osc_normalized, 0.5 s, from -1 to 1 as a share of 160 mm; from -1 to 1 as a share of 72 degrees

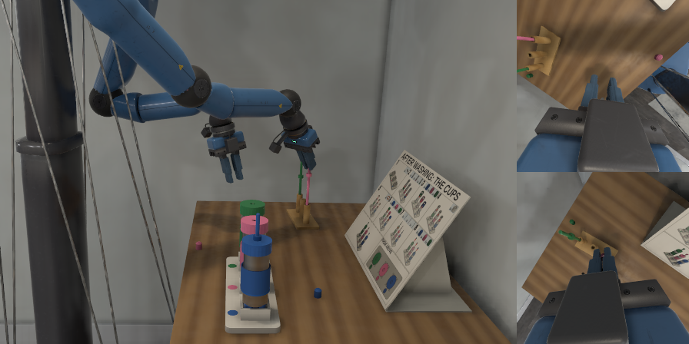R 506 330 197, 28 44 -85, 85 -53 1, 7. L 304 215 173, 25 0 -97, -76 -62 -20, 21. Base. Camera 607 -1188 586, -16 95 -27, 98 17 3

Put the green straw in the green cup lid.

[0.001, -0.001, 0.208, 0.000, 0.000, 0.000, 1.00, 0.000, 0.000, 0.000, 0.000, 0.000, 0.000, 0.56, 0.000, 0.000, 0.000]
